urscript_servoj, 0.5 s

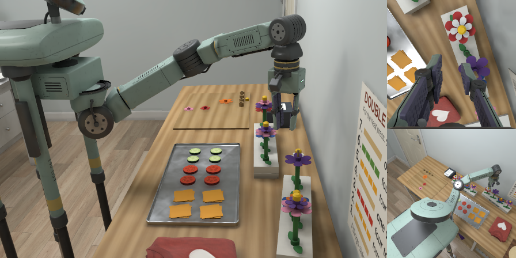R joints -31 115 85 62 69 106 74, 822 -40 1057, 1 0 -100, 94 -34 1, 27. Torso joints 616. Base. Camera 854 -1039 1479, -26 88 -40, 97 25 -7
servoj([-0.5323, 2.0130, 1.4772, 1.0833, 1.2122, 1.8422, 1.2941])
rq_move(197)
set_torso([0.616])
set_base([0.000, 0.000, 0.0000])

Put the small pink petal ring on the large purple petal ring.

servoj([-0.9429, 1.9890, 1.3709, 1.4741, 1.1638, 1.7898, 1.2228])
set_base([0.000, 0.000, -0.0004])
